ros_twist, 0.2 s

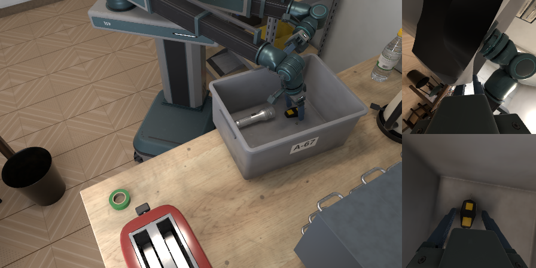R 395 648 24, -20 23 -95, 75 66 0, 62. L 349 544 175, 83 -46 -32, 51 38 77, 17. Camera 1204 554 869, -58 -19 -79, -28 96 -3

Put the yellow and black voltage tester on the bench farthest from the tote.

right_twist: {linear: {x: -0.002, y: -0.001, z: -0.006}, angular: {x: -0.04, y: -0.02, z: 0.03}}
right_gripper: {position: 0.022}
left_twist: {linear: {x: 0.000, y: 0.000, z: 0.000}, angular: {x: 0.00, y: 0.00, z: 0.00}}
left_gripper: {position: 0.000}
